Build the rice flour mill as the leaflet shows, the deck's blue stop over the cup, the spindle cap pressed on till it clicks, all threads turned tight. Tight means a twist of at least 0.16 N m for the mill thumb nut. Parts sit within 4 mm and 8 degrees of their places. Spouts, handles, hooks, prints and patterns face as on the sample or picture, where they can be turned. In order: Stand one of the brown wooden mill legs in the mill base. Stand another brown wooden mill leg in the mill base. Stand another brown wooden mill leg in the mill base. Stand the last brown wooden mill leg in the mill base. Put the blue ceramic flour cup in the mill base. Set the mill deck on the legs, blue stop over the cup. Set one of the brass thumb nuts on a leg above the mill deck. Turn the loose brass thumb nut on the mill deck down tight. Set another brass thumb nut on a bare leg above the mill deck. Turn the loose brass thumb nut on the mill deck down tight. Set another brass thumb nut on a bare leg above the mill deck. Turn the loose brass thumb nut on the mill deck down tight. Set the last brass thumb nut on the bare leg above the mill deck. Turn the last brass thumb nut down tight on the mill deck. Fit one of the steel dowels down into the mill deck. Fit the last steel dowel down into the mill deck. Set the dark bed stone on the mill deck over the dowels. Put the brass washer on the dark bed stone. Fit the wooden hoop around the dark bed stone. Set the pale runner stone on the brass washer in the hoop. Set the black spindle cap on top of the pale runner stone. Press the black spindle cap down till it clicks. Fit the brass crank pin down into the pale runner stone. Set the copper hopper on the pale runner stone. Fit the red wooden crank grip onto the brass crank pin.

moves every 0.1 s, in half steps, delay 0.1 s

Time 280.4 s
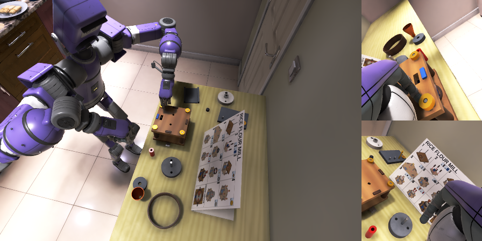C557 R452658331500600500599500512028t515517624i515576625m506544574r490540566e363639308 L483705410500600500512500599027t515481625i514422626m507456574r490460566e486660508

L486500500
Li503508500
Li503508499
Li503509499
Li504510499
L488500504
L483500508i504511499
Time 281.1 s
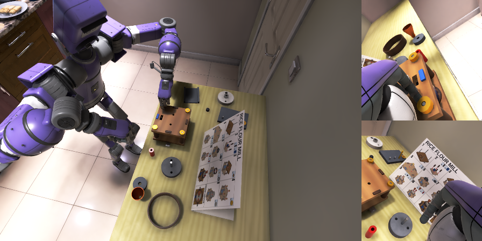C557 R452658331500600500599500512028t515517624i515576625m506544574r490540566e363639308 L482705410500600500512500599027t515481625i514423625m507456574r490460566e486660508

L480500508
L479500510i504513499
L479500513i504515498
L490500515i502515498
L494502516
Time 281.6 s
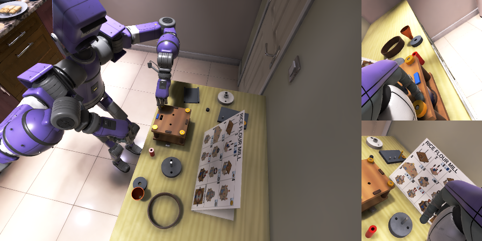C557 R452658331500600500599500512028t515517624i515576625m506544574r490540566e363639308 L479705411500600500513500599026t515481625i517423626m507456574r490460566e485660509

L500502514i500510498
L503500514i499505499
L501498513i497493501
L502500511i497490502
L506500509i498491501
